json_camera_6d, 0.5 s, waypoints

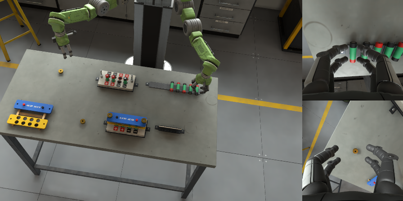R -523 -300 1799, -6 53 84, 50 75 -44, 68, tips 18 -42 146, 18 42 147, -18 42 147, -18 -42 147. L 295 -71 1846, -15 52 84, -98 -19 -6, 23, tips 19 19 147, 18 -19 146, -18 -20 146, -18 19 146. Base. Camera 1548, 6 -53 -84
{"right": {"position": [-0.523, -0.300, 1.799], "rotation": [0.866, -0.390, 0.312, 0.495, 0.750, -0.438], "gripper": 0.068, "thumb": [0.018, -0.042, 0.146], "index": [0.018, 0.042, 0.147], "middle": [-0.018, 0.042, 0.147], "ring": [-0.018, -0.042, 0.147]}, "left": {"position": [0.295, -0.071, 1.846], "rotation": [-0.133, 0.834, -0.536, -0.980, -0.193, -0.058], "gripper": 0.023, "thumb": [0.019, 0.019, 0.147], "index": [0.018, -0.019, 0.146], "middle": [-0.018, -0.020, 0.146], "ring": [-0.018, 0.019, 0.146]}, "base": [0.000, 0.000, 0.000]}

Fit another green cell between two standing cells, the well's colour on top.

{"right": {"position": [-0.523, -0.300, 1.799], "rotation": [0.866, -0.389, 0.312, 0.495, 0.751, -0.438], "gripper": 0.068, "thumb": [0.018, -0.042, 0.146], "index": [0.018, 0.042, 0.147], "middle": [-0.018, 0.042, 0.147], "ring": [-0.018, -0.042, 0.147]}, "left": {"position": [0.290, -0.059, 1.866], "rotation": [-0.142, 0.833, -0.536, -0.978, -0.200, -0.052], "gripper": 0.022, "thumb": [0.019, 0.019, 0.147], "index": [0.018, -0.019, 0.146], "middle": [-0.018, -0.019, 0.147], "ring": [-0.018, 0.019, 0.146]}, "base": [0.000, 0.000, 0.000]}
